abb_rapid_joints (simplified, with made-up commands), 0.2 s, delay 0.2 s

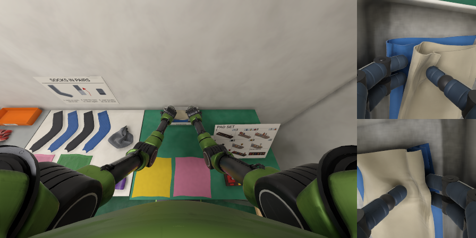R joints -14 22 58 -20 -34 -152, 673 -103 832, 14 0 -99, -99 3 -14, 21, tips 0 -20 146, 12 18 147, -12 18 146. L joints -18 24 54 -27 -35 -144, 674 63 833, 14 0 -99, 99 3 14, 22, tips 0 20 146, 12 -19 147, -12 -19 147. Torso joints 738. Base. Head 0 58. Camera 104 0 1729, 53 0 -85, 0 -100 0
T_ROB_R: MoveAbsJ [-13.8,21.8,57.5,-20.5,-34.1,-151.9], v10, fine, tool0;
T_ROB_R: g_MoveTo 21.3;
T_ROB_R: Set_thumb [0.0,-20.0,145.5];
T_ROB_R: Set_index [11.5,18.4,146.6];
T_ROB_R: Set_middle [-11.5,18.3,146.5];
T_ROB_L: MoveAbsJ [-18.2,24.3,53.8,-26.7,-34.6,-144.0], v10, fine, tool0;
T_ROB_L: g_MoveTo 21.6;
T_ROB_L: Set_thumb [0.0,20.0,145.7];
T_ROB_L: Set_index [11.5,-18.6,146.6];
T_ROB_L: Set_middle [-11.5,-18.8,146.6];
Set_torso [738.1];
Set_base [0.0,0.0,0.0];
Set_head [0.0,58.0];

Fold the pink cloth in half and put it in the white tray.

T_ROB_R: MoveAbsJ [-13.7,20.6,62.2,-18.7,-37.7,-154.0], v100, fine, tool0;
T_ROB_R: g_MoveTo 21.9;
T_ROB_R: Set_thumb [0.0,-20.1,145.5];
T_ROB_R: Set_index [11.5,18.8,146.8];
T_ROB_R: Set_middle [-11.5,18.0,146.2];
T_ROB_L: MoveAbsJ [-18.1,23.4,58.1,-22.9,-38.3,-147.4], v100, fine, tool0;
T_ROB_L: Set_thumb [0.0,19.9,145.7];
T_ROB_L: Set_index [11.5,-19.1,146.5];
T_ROB_L: Set_middle [-11.5,-18.8,146.7];
Set_base [0.1,0.0,0.0];
